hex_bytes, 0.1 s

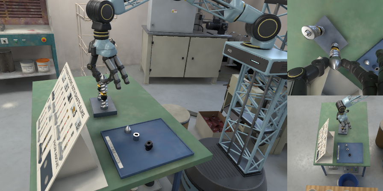R -158 350 823, 1 100 0, 92 -1 -40, 23, tips 0 -24 175, 30 102 174, 0 22 177, -30 94 176. Camera 532, 3 46 89, 100 -6 0

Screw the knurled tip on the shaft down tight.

8018107FF801802A12F308007F180380080080080080C80D800800800
